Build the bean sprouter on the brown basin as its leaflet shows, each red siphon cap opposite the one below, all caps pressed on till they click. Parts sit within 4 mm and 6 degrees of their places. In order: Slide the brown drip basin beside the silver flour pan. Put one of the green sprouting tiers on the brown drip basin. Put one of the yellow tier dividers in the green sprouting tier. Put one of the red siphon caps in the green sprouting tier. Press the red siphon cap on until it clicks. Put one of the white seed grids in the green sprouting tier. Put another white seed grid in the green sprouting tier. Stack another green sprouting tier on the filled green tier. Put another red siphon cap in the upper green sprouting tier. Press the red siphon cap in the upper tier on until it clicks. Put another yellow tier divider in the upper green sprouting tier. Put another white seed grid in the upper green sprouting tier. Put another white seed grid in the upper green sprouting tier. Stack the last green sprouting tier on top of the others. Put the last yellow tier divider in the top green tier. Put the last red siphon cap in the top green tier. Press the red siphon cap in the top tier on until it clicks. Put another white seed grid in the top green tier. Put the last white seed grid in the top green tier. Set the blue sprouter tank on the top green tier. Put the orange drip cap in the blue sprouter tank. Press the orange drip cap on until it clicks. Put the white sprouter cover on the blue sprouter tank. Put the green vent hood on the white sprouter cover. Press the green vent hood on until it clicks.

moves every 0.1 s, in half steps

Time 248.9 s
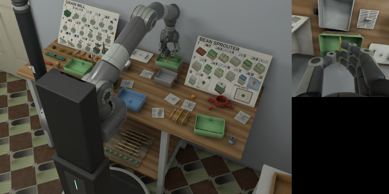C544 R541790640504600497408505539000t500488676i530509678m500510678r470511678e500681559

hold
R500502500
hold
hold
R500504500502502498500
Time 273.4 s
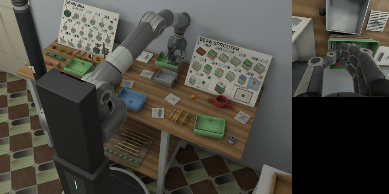C544 R549798634495600500408496539000t500488675i530505677m500511678r470505677e510687555

hold
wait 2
Rt500502499m500496498
Rt500501500m500499500
Rt500498500i500502500m500502500r500502500
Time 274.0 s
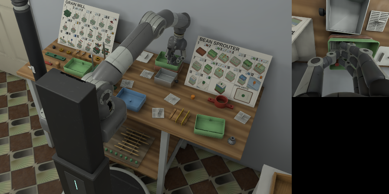C544 R549798634495600500408496539000t500488675i530505677m500512679r470505677e510687555

Rt500497500i500503500m500503500r500503500
Rt500496500i500504500m500503500r500504500
hold
Rt500499500i500505501m500501500r500505501
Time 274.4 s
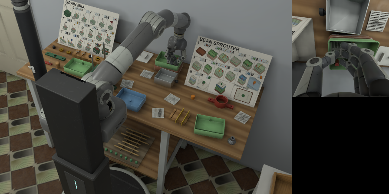C544 R549798634495600500408496539007t500485675i530509677m500515679r470508677e510687555

Rt500499500i500505501r500505501
R500496500r500505501
R500488500i500503501
R500480500
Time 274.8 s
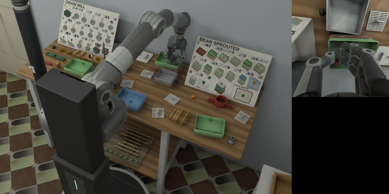C544 R549797634495600500408496539008t500484675i530513678m500515679r470513678e510686555

R500470500
R500466500
R500468500
R500480498
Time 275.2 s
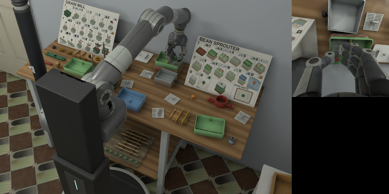C544 R549790634496600500408496539008t500484675i530514678m500515679r470514678e509683554

R500490500
hold
hold
hold
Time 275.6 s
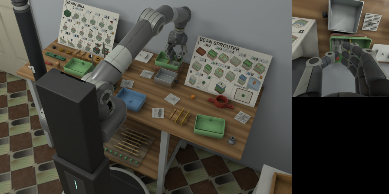C544 R549789634495600500408496539008t500484675i530514678m500515679r470514678e509682553

R494482476500496500500t500497500i500503500m500502499r500503500
R485466452500494500500
R476472424500492500500i500502500
R470492404500488502500m500501500
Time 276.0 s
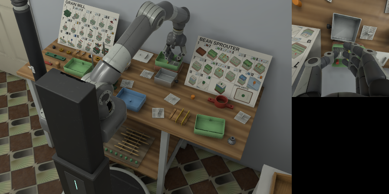C544 R546784621496600500406496534012t500481675i530516678m500516678r470517678e508671546

R466508393499486504500
R464514381500486502500
R462518372502486502500
R460520372501484504500
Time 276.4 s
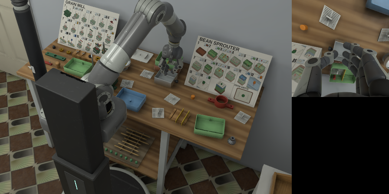C544 R538787595495600501403494523012t500481675i530516678m500517678r470517678e506655530

R460522372499484504500
R459520374499486504500
R459520374500486502500
R459520374500484502500
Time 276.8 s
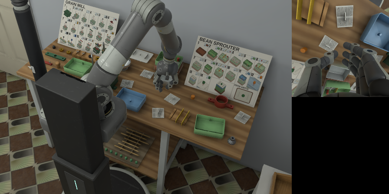C544 R530792570493600501401493513012t500481675i530516678m500517678r470517678e504645515

R462526383497486504500
R468534394497488504500
R477542418500490502500
R486544448500494502500
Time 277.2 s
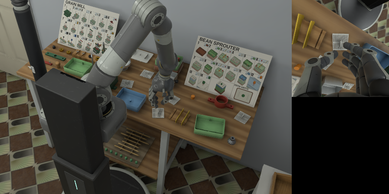C544 R523799546492600501400492503012t500481675i530516678m500517678r470517678e505643506

R490532476
R495514493498498500500
hold
hold
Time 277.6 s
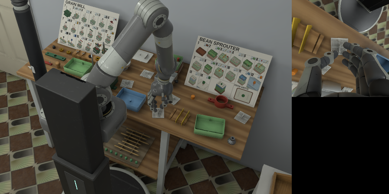C544 R522803543492600500400492502012t500481675i530516678m500517678r470517678e507645507

hold
hold
R500512500
R500524500
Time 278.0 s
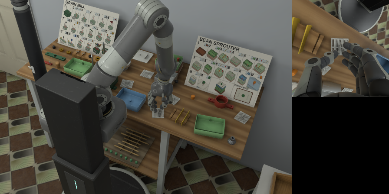C544 R522804543492600500400492502012t500481675i530516678m500517678r470517678e507645508

R500528500
R500526500
R500520500
R500514500
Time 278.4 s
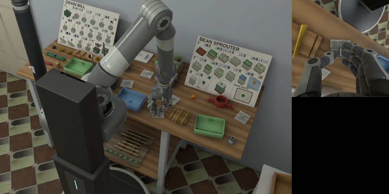C544 R522810543491600500400491502012t500481675i530516678m500517678r470517678e511649511

hold
hold
hold
Rt500504500i500495500m500496500r500496500
hold
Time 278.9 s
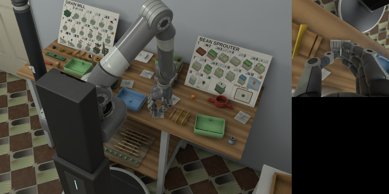C544 R522811543492600500400492502012t500481675i530516678m500516678r470517678e511650512

Ri500495500m500496500r500495500
Rt500504500i500495500m500495500r500495500
Rt500504500i500495500r500495500
Ri500495500m500495500r500495500
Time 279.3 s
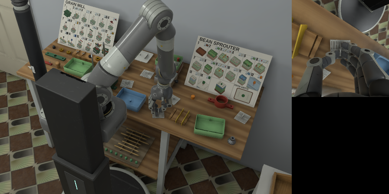C544 R522811543492600500400492502002t500486675i530510678m500511678r470511678e511650512

Rt500499500i500499500m500499500r500500499
Rt500502499i500500499m500498499r500500499
Rt500505497i500499498m500497498r500499499
Rt500507497i500498498
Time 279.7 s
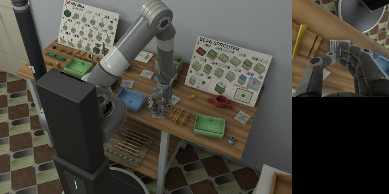C544 R522811543492600500400492502001t500487675i530507677m500511678r470509677e511650512

R500490500501500504500i500498499
R500468500502500511500m500496498e499488463
R505448515500504510500m500495498e486480467
R509436549501506506500t500504499m500494498r500499500
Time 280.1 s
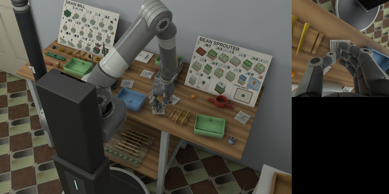C544 R522804545487599500401487503000t500488674i530506676m500512678r470508677e510647506

R510440583499508504500
R515452613499512504500
R518462628499514504500i500499500
R517468632501516504500r500499500
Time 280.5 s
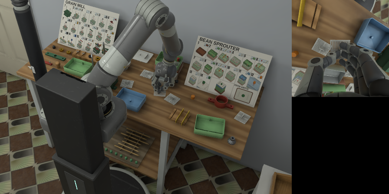C544 R526792571484599501402484513000t500488675i530505676m500511678r470507677e508647512

R515470633502516502500
R515472631502514502500m500493498
R517472634502514502500
R517472632502514502500
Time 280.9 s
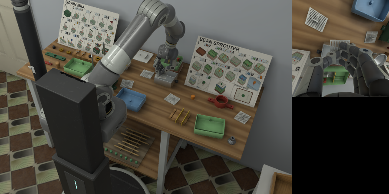C544 R529785601482598503405481524000t500488675i530505676m500511678r470506677e509655526

R518474630504514503500t500505498
R517478632504516503500i500499500
R518492628502514502500
R516512617502512500500
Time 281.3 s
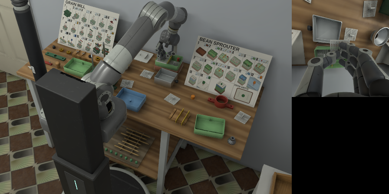C544 R532782630480598506408479534000t500488675i530504676m500511678r470506677e510669542

R513530592504510501500
R509542559504508501500
R507536528
R502516509
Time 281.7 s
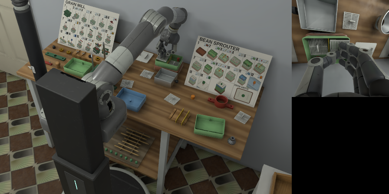C544 R533790641479597507410478538000t500488675i530504676m500511678r470506677e510684553

hold
R500500498
hold
hold
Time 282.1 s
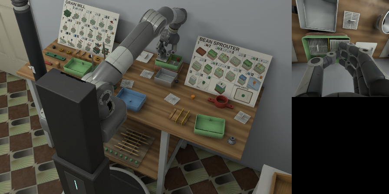C544 R533790641479597508410478538000t500488675i530504676m500511678r470506677e510684553

R500502500498500498500
R500504502494500497500
R500512502
R500518500
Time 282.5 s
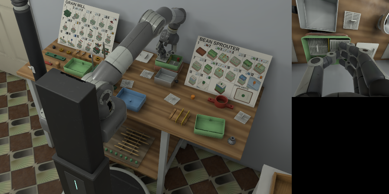C544 R533792642481598506410480538000t500488675i530504676m500511678r470506677e509685554

R498518498
R496516499
R496516501
R498514500
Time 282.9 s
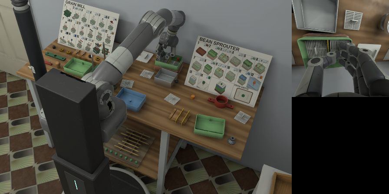C544 R533795641481598506410480538000t500488675i530504676m500511678r470506677e510687555

R500514498
R501514496
R498512498
R498510500
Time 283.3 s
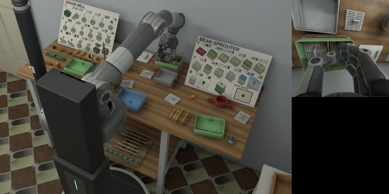C544 R533798641481598506410480538000t500488675i530504676m500511678r470506677e510688555

Rm500492497r500499500
hold
hold
Rt500503499m500494498
Rt500501500m500498499
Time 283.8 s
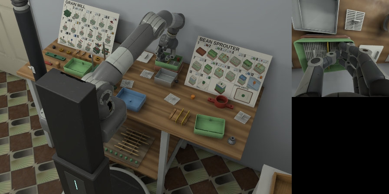C544 R532799641481598506410480538000t500488675i530504676m500511678r470505677e510688555

Rt500499500i500501500m500501500r500501500
Rt500498500i500503500m500502500r500503500
Rt500496500i500504500m500503500r500505500
hold
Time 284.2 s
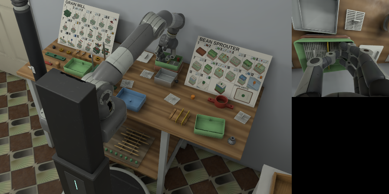C544 R532799641481598506410480538004t500486675i530506676m500513679r470507677e510688555

Rt500498500i500504501r500505501
Ri500506501r500504501
Ri500506501r500504501
R500492500i500505501
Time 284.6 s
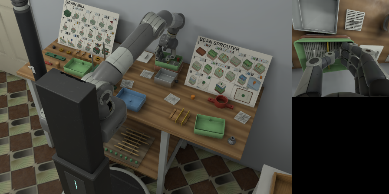C544 R532799641481598506410480538007t500484675i530512677m500515679r470512677e510688555

R500484500t500499500
R500474500
R500468498
R500468500r500501500
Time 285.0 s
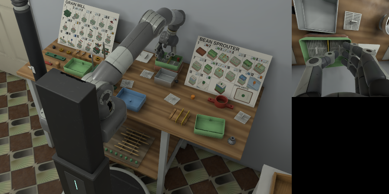C544 R533792641481598506410480538008t500483675i530514678m500515679r470514678e509685554

R500472500
R500484500
hold
hold
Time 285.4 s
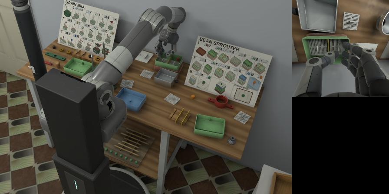C544 R532789641481598506410480538008t500483675i530514678m500515679r470514678e509683554

R483476503500494498500t500497500i500503500m500502499r500503500
R462450507498488498500
R428440513499480496500r500502500
R401448517499470496500
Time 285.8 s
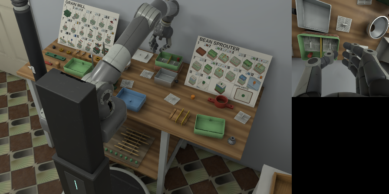C544 R521780643483598504405482527012t500481676i530517678m500516678r470517678e504677553

R385456516499464494500
R379462513497464493500
R378464509497462493500
R377466505499462494500
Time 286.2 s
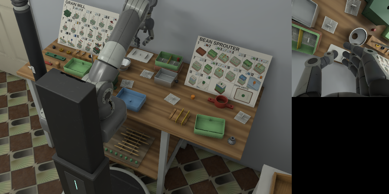C544 R494771645487599499401487499013t500480676i530517678m500517678r470517678e492667555

R378466501501462496500
R378464497501462496500
R379464493501462494500
R378466488501462494500
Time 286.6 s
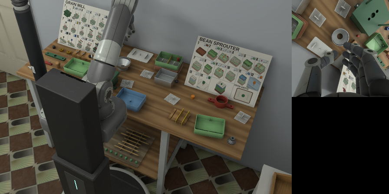C544 R471764644492600497404491473013t500480676i530517678m500517678r470517678e480659554

R377470482501462494500
R380480479501462494500
R381492475503462496500
R385508472503462496500
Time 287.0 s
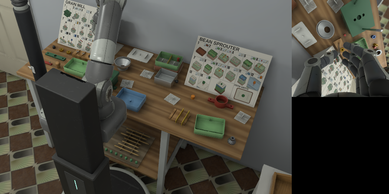C544 R440760638498600498418497443013t500480676i530517678m500517678r470517678e469653552

R390534468503464496500
R396558468505466497500
R401570466505468497500
R405576463505470497500
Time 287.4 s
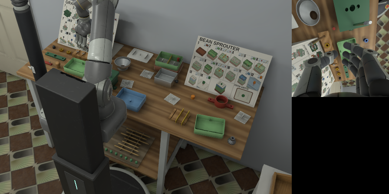C544 R418773631501600500436501424013t500480676i530517678m500517678r470517678e460654555

R408578460504470499500
R412580458504470499500
R424578463504474499500
R437574469504480499500
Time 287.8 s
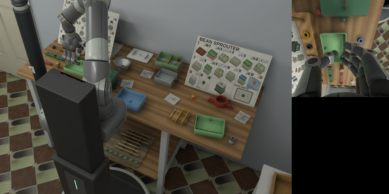C544 R401789623503600503451504413013t500480676i530517678m500517678r470517678e450660561

R457564479504486501500
R476550487502492500500
R491528492
hold
